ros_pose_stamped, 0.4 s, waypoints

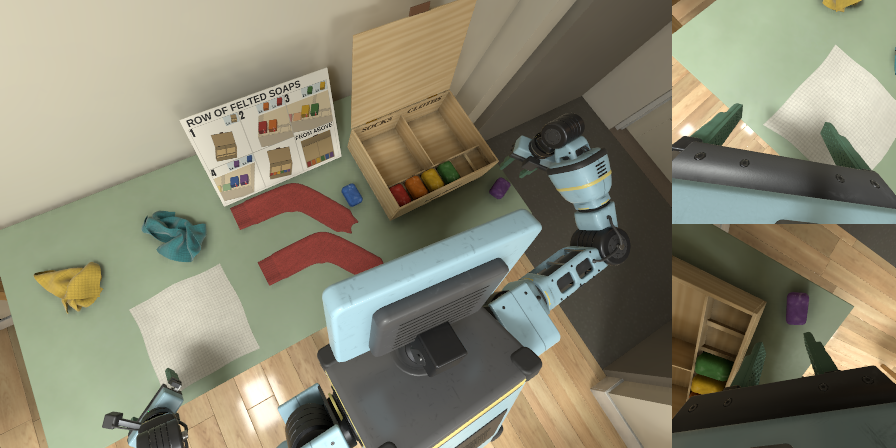R 373 -607 972, -1 1 -100, -79 -61 0, 54. L 306 545 937, 44 25 -86, 50 -86 0, 110. Base. Camera 268 181 1868, 21 -23 -95, -49 -87 10
right_pose: {position: {x: 0.3729, y: -0.6074, z: 0.9724}, orientation: {x: -0.899, y: 0.439, z: 0.006, w: 0.001}}
right_gripper: {position: 0.0541}
left_pose: {position: {x: 0.3063, y: 0.5449, z: 0.9371}, orientation: {x: -0.932, y: -0.252, z: -0.253, w: 0.067}}
left_gripper: {position: 0.1100}
base: {forward: 0.0000, left: 0.0000, turn_left: 0.000}

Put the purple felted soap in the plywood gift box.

right_pose: {position: {x: 0.3531, y: -0.6405, z: 0.9240}, orientation: {x: -0.834, y: 0.552, z: 0.006, w: -0.003}}
left_pose: {position: {x: 0.3062, y: 0.5447, z: 0.9371}, orientation: {x: -0.932, y: -0.252, z: -0.253, w: 0.068}}
base: {forward: 0.0001, left: -0.0002, turn_left: 0.000}
